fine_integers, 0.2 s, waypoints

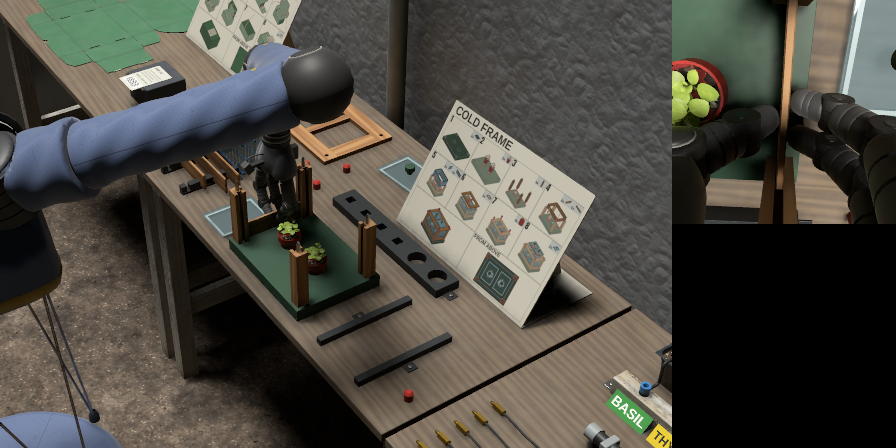R 647 -156 848, -2 0 -100, -1 100 0, 6, tips 0 -15 177, 15 14 178, -15 14 178. Base. Camera -245 -1785 2237, 43 67 -61, 84 -54 -1
64686,-15630,84847,184,-31231,-13,648,0,-1536,17703,1517,1366,17822,-1517,1357,17820,0,0,0

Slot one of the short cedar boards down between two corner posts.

64765,-15620,86627,186,-31236,-12,1515,0,-1902,17707,1517,1738,17827,-1517,1728,17826,7,5,-2
